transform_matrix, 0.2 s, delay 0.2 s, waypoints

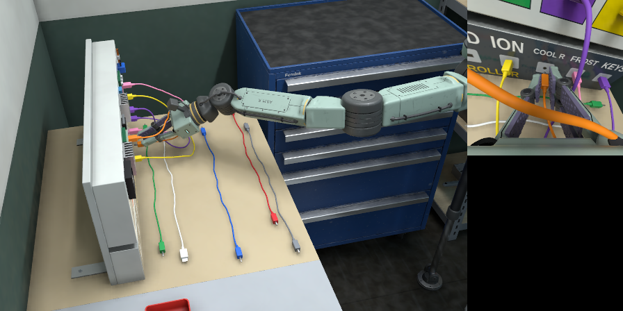R 1110 40 67, 89 10 -45, 23 -94 24, 12. Base. Camera 814 1185 914, 4 -78 -62, -100 -3 -3
matrix: 0.399 0.227 0.888 1.110 0.313 -0.944 0.101 0.040 0.862 0.238 -0.448 0.067; gripper: 0.012
base: 0.000 0.000 0.000

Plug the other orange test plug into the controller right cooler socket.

matrix: 0.397 0.227 0.889 1.122 0.314 -0.944 0.101 0.042 0.862 0.239 -0.446 0.067; gripper: 0.000
